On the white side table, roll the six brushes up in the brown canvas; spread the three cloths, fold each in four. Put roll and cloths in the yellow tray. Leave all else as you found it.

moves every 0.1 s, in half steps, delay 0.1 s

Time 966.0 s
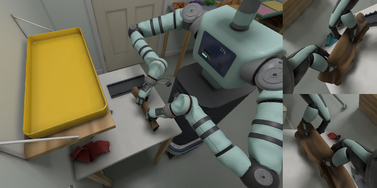C554 R507655347495599486430486430010t514527604i518551605m503548604e497610439 L517655326486599506599514506005t513472604i518450605m503459606e587612262

hold
hold
hold
hold
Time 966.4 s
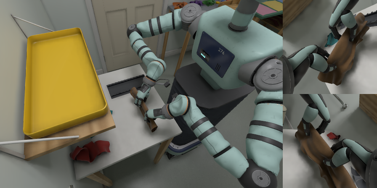C554 R506655347495599486430486430010t514527604i518551605m503548604e496610439 L515656325486599506599514506005t513472604i518450605m503459606e586612261

hold
hold
hold
hold
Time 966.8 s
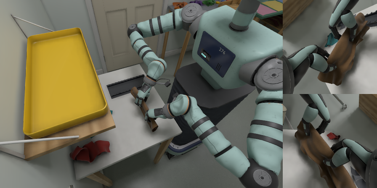C554 R506655347495599486430486430010t514527604i518551605m503548604e496610439 L516655326486599506599514506005t513472604i518450605m503459606e586612261

hold
hold
hold
hold
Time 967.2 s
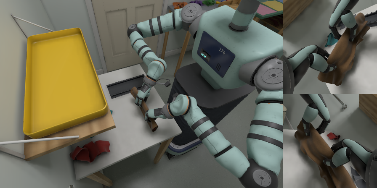C554 R506655347495599486430486430010t514527604i518551605m503548604e496610439 L516655326486599506599514506005t513472604i518450605m503459606e586612261

hold
hold
hold
R500486500 L500486500
R496474500499500502500 L496474500499500502500
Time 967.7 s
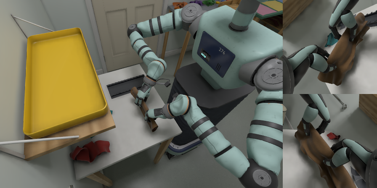C554 R506655347495599486430486430010t514527604i518551605m503548604e496610439 L516655326486599506599514506005t513472604i518450605m503459606e586612261

R492464498496500503500 L492464498500500504500
R490456497496500503500 L490456497500500504500
R490448497496500503500 L488448496500500504500
R488444496496500503500 L487444496500500504500
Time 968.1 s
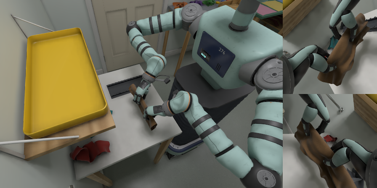C554 R504647346493598484430484430010t514527604i518551605m503548604e494606439 L514647325483598506598516506005t513472604i518450605m503459606e585609260

R486438497496500504500 L485438495500500504500
R484434496496500504500 L484434496499500506500
R482430496496502504500e492452498 L482430496499500506500
R482428496496502504500 L482428496499498506500
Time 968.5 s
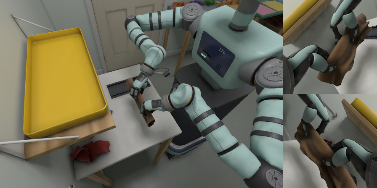C554 R500634345490598481431479431010t514527604i518550605m503548604e493598439 L510634323479598506598521506005t513472604i518450605m503459606e583601259

R482426496496500504500 L483428494499498506500
R482428496496500504500 L480426495499500506500
R480426495496500504500 L480426495499500506500t500498500
R482426496496500504500 L480428495499500506500
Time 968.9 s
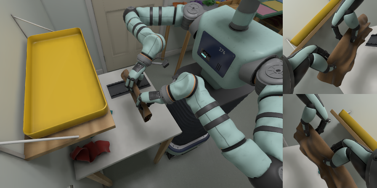C554 R495618343487597478431475432010t514527604i518550605m503548604e491588439 L505618322475597505597525506005t513472604i518450605m503459606e580592259

R482430496496500504500 L482430496499500506500
R482432496496502504500 L482430496501498507500
R484430496496502504500 L484430496501498507500
R483428498496500504500 L484428496499500506500
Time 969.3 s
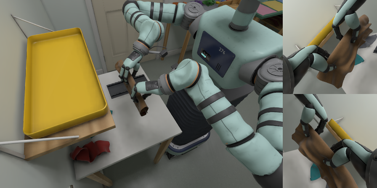C554 R491603342484595475431471434010t514527604i518550605m503548604e491580440 L500603321470595505595529507005t513472605i518450605m503459606e578584260

R483424498496500504500 L484424496499500506500
R483422498496502504500 L483422498499498506500
R483420498495502506500 L481422497499498506500
R483424498 L481422497499500506500
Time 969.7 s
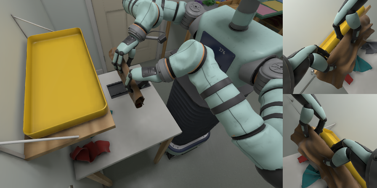C554 R486586341481594472432466435009t514527604i518550605m503548604e492571439 L496586320466594504594533508005t513472605i518450605m503459606e575575261

R481430497496500504500 L482428496499500506500
R479436496496500504500 L480438495499498506500
R478448496496502504500 L478450496499498506500
R476462495496502504500 L476460495499500506500
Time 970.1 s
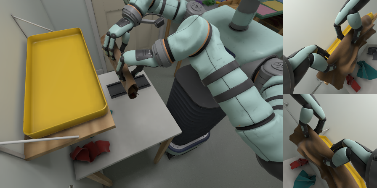C554 R481572340478593469432463436009t514527604i518550605m503548604e493565438 L491572318463593504593537508005t513472605i518450605m503459606e573568264

R475472492497500505500 L475472492499500506500
R471480490 L471480490499500506500
R465484489496500503500 L468484488500500504500
R463484488496500504500 L462486486500500504500
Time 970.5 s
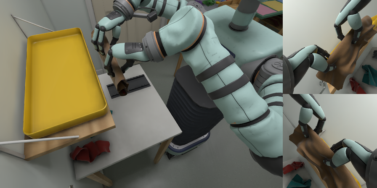C554 R474567338476591468433460437009t514527604i518550605m503548604e493564436 L484567316459591503591540508005t513472605i518450605m503459606e570567267

R462486488 L460486487500500504500
R458488486496500503500 L458488486500500504500
R457488483496500503500 L458488486500500504500
R459490484498500504500 L459490484498500504500
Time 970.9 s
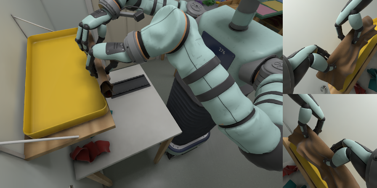C554 R464565334474590466434458438009t514527604i518550605m503548604e493565433 L474565313457590504590542508004t513472605i518451605m503459606e566568270

R459490484498500504500 L459490484497500505500
R461492485498500504500 L461492485
R462492486496500503500 L463494484500498504500
R465494485496500503500 L465494485
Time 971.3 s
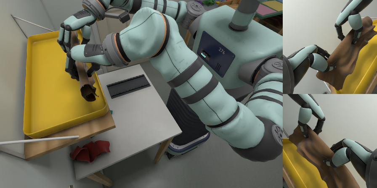C554 R454564330473590465435456438009t514527604i518550605m503548604e493566427 L464563309456590503589544508004t513471605i518451605m503459606e561569274

R469496487498500504500 L467496486500500504500
R470498488498500504500 L470498485
R469500487496500503500 L470502485500500504500
R467502486496500503500 L469502487
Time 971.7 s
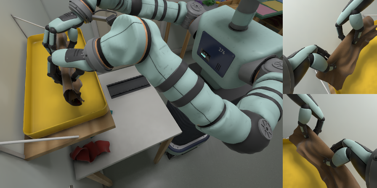C554 R446564327472589463435454439009t514527604i518549605m503548604e493567422 L456564305454589503589546508004t513471605i518451605m503459606e557569277

R470504485498500504500 L469504487498500504500
R469506487498502504500 L469506487498500504500
R470506488498502504500 L470506488500500504500
R472508488498500504500 L473506487
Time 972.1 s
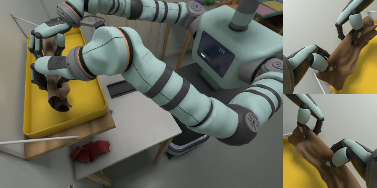C554 R438565323470588462436452440009t514527604i518549605m503548604e494568417 L448566302452588503588548508004t513471605i518451605m503459606e554570282

R474506489 L475506488
R477506488497500501500 L476506490498498504500
R482506491 L480506490
R485506495498500504500 L486506493
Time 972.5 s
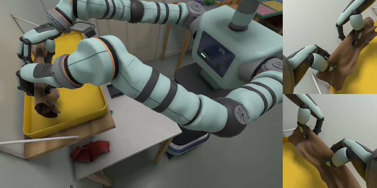C554 R432568320470587461436451441009t514527604i518549605m503548604e495569411 L442568299450587502587549508004t513471605i518451605m503459606e551571286

R489504495 L489504495499500502500
R492502498 L494502499
Rt499502500 L500500500
hold
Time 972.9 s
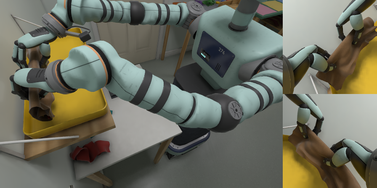C554 R429569319468586461437450441009t514527604i518549605m503548604e496569408 L439569297450587502586550508004t513471605i518451605m503459606e549571289

hold
Rt500502500
Rt500501500i500499500
hold
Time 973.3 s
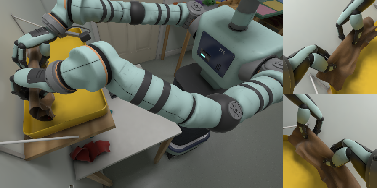C554 R429569319468586461437450441009t513526604i518549605m503548604e496569408 L439569297450586502586550508004t513471605i518451605m503459606e549571289

R505496503
R507496504t500501500 L507496504
Rm500500501
hold
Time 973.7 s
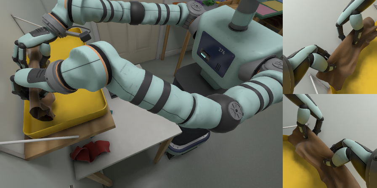C554 R429569319468586461437450441010t513526605i518550605m503548604e496569408 L439569298450586502586550508004t513471605i518451605m503459606e549571289

L504496500
hold
hold
hold
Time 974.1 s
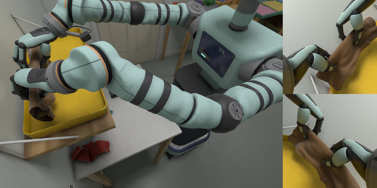C554 R429569319468586461437450441011t513526605i518550605m503548605e496569408 L439569297450586502586550508004t513471605i518451605m503459606e549571289

hold
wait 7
R502498501 L502500501
R498502499499500502500 L498502499501500503500
R495504497 L495502497
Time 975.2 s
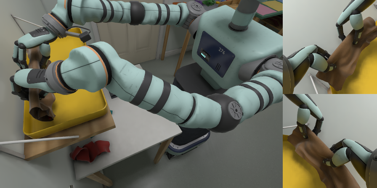C554 R429569319468586461437450441011t513525605i518550605m503548605e496569408 L438569297449586502586550508004t513471605i518451605m503459606e549571289

R493504496496500503500 L493506496498500504500
R492504498 L493506496500500504500
R492508498496500503500 L493508496500500504500
R495508497496500504500 L493508496499500506500
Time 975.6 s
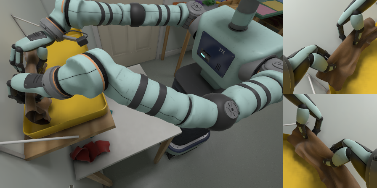C554 R426571318467585459438448442011t513525605i518550605m503548605e497570406 L436571296447585502585553508004t513471605i518451605m503459606e548572290

R495508497 L493510496499500506500
R495510497498500504500 L495510497500500504500
R496510500497500505500 L496508498500500504500
R500508500496500504500 L498508499
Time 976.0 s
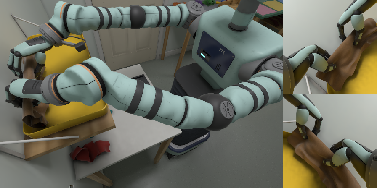C554 R423574316464583457440444443011t513525605i518549605m503548605e497572404 L433574295444583502583556508004t513471605i518451605m503459606e547574291

R502508501 L502508501498500504500
R504508502499500502500 L505508503498500504500
R507508504498500504500 L507508504500500504500
R509508504496500503500 L507508504
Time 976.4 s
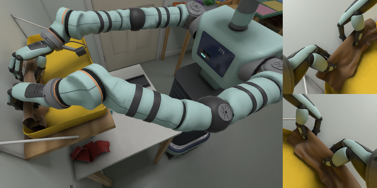C554 R423576316463581456441442444011t513525605i518549605m503548605e497574404 L432577294442581502581558507004t513471605i518451605m503459606e547576291

R509508504 L507508504501500503500
R507508504499500502500 L507510504
R507510504499500502500 L510510503499500502500
R509506504 L510506503
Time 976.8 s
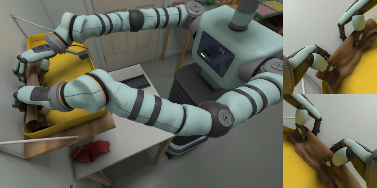C554 R423579316461580455441441445010t513525605i518549605m503548605e496577407 L433579295440580502580559508004t513471605i518451605m503459606e548579289

R511504505497500501500 L509504504
R511504505 L509502504
R510502507500500500500 L509502504
R511500505 L511502505
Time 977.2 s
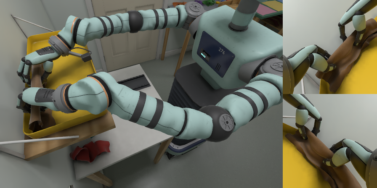C554 R424581317461579454442440446010t513526605i518549605m503548605e495579410 L434581295440580501580560507004t513471605i518451605m503459606e549581287

R513500504 L513502504
R514502507 L515500505e504500491
R514500507e498500513 L516500508
R516498508 L516500508
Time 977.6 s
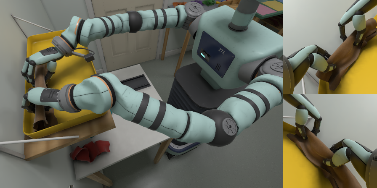C554 R426582318461580454442440446010t513526605i518549605m503548605e494581412 L436582296440580501580560507004t513471605i518451605m503459606e551581285

R516498508 L516498508
R516500508 L516498508
R517500506 L514500507
R515500505 L515500505
